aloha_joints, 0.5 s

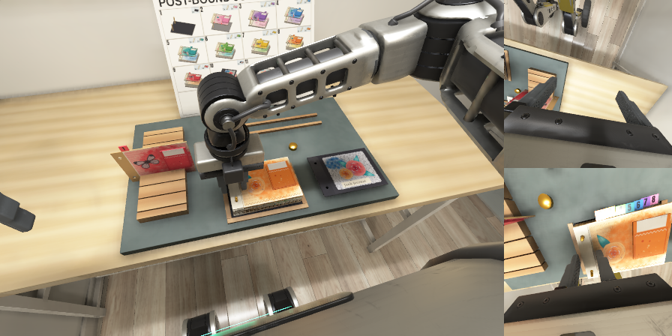R joints 87 24 -103 112 -98 78 92, 356 -47 845, 0 0 -100, -5 -100 0, 30. L joints 98 78 -80 138 -76 101 -118, 280 270 1000, 0 0 -100, 0 100 0, 110. Torso joints 383. Base. Head -15 54. Camera 110 -19 1246, 56 -15 -81, -26 -96 0
[1.704, 1.362, -1.390, 2.415, -1.318, 1.755, -2.064, 1.00, 1.511, 0.425, -1.790, 1.950, -1.718, 1.369, 1.598, 0.27, 0.383, 0.000, 0.000, 0.000, -0.268, 0.947]

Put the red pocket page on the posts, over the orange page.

[1.704, 1.361, -1.390, 2.415, -1.318, 1.755, -2.063, 1.00, 1.522, 0.495, -1.748, 1.993, -1.695, 1.321, 1.451, 0.18, 0.383, 0.000, 0.000, 0.000, -0.265, 0.947]
